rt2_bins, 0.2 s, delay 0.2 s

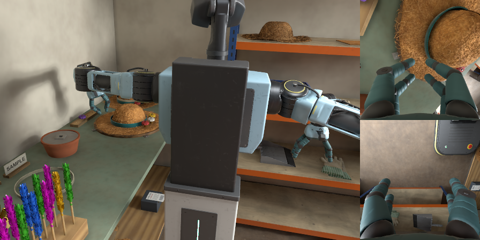R 272 -388 845, 0 0 -100, 0 100 0, 112, tips 19 -66 131, 19 66 131, -19 66 131, -19 -66 131. L 457 603 874, 18 -22 -96, 52 -80 28, 20, tips 18 18 131, 19 -18 131, -19 -18 131, -19 17 131. Base. Camera -823 -69 1386, 91 18 -37, 21 -98 3

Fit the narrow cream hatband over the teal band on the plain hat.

0 128 128 128 128 128 128 0 128 128 128 128 128 128 128 128 128 128 128 128 92 133 128 132 128 99 210 128 128 128 128 128 128 128 128 128 128 128 128 128 128 128
